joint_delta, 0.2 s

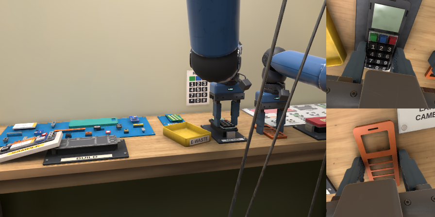R joints 15 -15 111 0 -96 6, 331 -281 12, -1 0 -100, -35 -94 0, 60. L joints -49 20 76 0 -96 28, 393 -146 46, 0 0 -100, -35 -94 0, 46. Torso joints 801. Base. Camera -291 524 340, 81 -52 -26, -54 -84 -1

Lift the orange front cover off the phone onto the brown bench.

R499500499500500500506 L499497504498503501496 B500500500
